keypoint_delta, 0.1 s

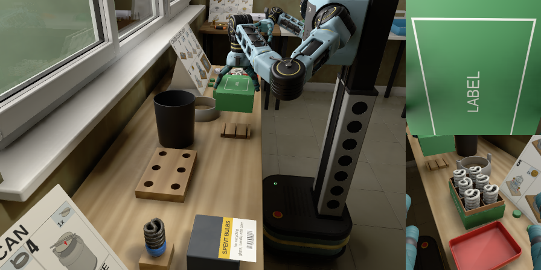R 279 374 1644, -53 31 -79, -83 0 56, 112, tips 19 -66 131, 19 66 131, -19 66 131, -19 -66 131. L 126 437 1104, -1 100 -1, 98 0 -19, 112, tips 18 76 125, 19 -76 125, -19 -76 125, -19 76 125. Base. Camera 1373, 0 51 86, 100 0 0

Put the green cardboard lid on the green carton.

R500500500501500501500500500t500500500i500500500m500500500r500500500 L518487566500501501500501502t500494503i500508504m500508504r500492504
